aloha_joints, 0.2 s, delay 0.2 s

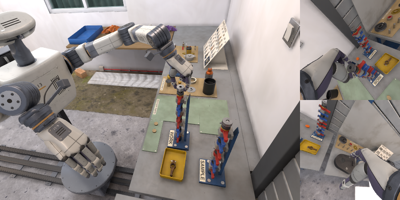R joints 121 47 -96 98 85 -81 51, 589 -210 404, 0 0 -100, 100 0 0, 96, tips 15 -12 123, 21 106 124, 4 106 125, -13 107 122, -28 104 102. L joints 110 35 -92 70 82 -73 34, 709 217 373, 0 0 -100, -100 5 0, 16, tips 15 -24 124, 15 -65 125, 6 -45 62, -10 -43 56, -22 -42 51. Torso joints 653. Camera 906 -331 833, -41 62 -67, 87 48 -9
[1.912, 0.607, -1.600, 1.214, 1.430, -1.274, 0.585, 0.17, 0.015, -0.024, 0.124, 0.015, -0.065, 0.125, 0.006, -0.045, 0.062, -0.010, -0.043, 0.056, -0.022, -0.042, 0.051, 2.117, 0.819, -1.673, 1.705, 1.479, -1.407, 0.897, 1.00, 0.015, -0.012, 0.123, 0.021, 0.106, 0.124, 0.004, 0.106, 0.125, -0.013, 0.107, 0.122, -0.028, 0.104, 0.102, 0.653]

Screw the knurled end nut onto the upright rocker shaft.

[1.916, 0.626, -1.600, 1.252, 1.424, -1.282, 0.609, 0.16, 0.016, -0.023, 0.124, 0.015, -0.066, 0.125, 0.006, -0.045, 0.062, -0.010, -0.042, 0.056, -0.022, -0.042, 0.051, 2.118, 0.822, -1.672, 1.708, 1.479, -1.407, 0.898, 1.00, 0.015, -0.012, 0.123, 0.021, 0.106, 0.124, 0.004, 0.106, 0.125, -0.013, 0.107, 0.122, -0.028, 0.104, 0.102, 0.653]
